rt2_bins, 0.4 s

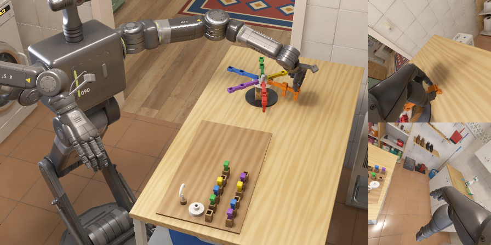R 433 -256 378, 0 0 -100, 100 0 0, 96, tips 15 -12 123, 21 106 124, 4 106 125, -13 107 122, -28 104 102. L 432 710 117, -2 1 -100, 22 -98 -1, 7, tips 15 -31 124, 16 -60 126, 7 -45 63, -10 -43 56, -22 -42 51. Base. Camera 1416 -774 1352, -58 51 -63, 68 73 -3

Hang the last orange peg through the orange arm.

0 128 128 128 128 128 128 0 128 128 128 128 128 128 128 128 128 128 128 128 128 128 128 129 120 147 128 128 125 220 128 133 128 127 122 128 128 128 130 128 129 130 128 128 129 128 128 128
